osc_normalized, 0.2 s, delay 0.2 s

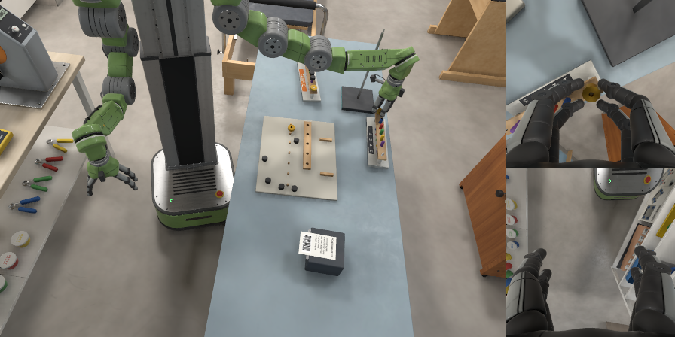R 423 -263 62, 0 0 -100, 0 100 0, 126, tips 18 -74 147, 18 74 147, -18 74 147, -18 -74 147. L 231 795 84, 0 0 -100, -66 75 0, 20, tips 18 18 147, 18 -18 147, -18 -18 147, -18 18 146. Base. Camera 1169 34 1143, -56 15 -82, 18 98 5

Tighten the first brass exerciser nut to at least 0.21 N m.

[0.000, 0.000, 0.000, 0.000, 0.000, 0.000, -1.00, 0.000, 0.000, 0.000, 0.000, 0.000, 0.000, 0.000, 0.000, 0.000, 0.000, 0.000, 0.000, 0.003, 0.000, 0.004, -0.001, 0.003, 0.655, 0.70, 0.000, 0.000, 0.000, 0.000, 0.000, 0.000, 0.000, 0.000, 0.000, 0.000, 0.000, 0.000, 0.000, 0.000, 0.000]
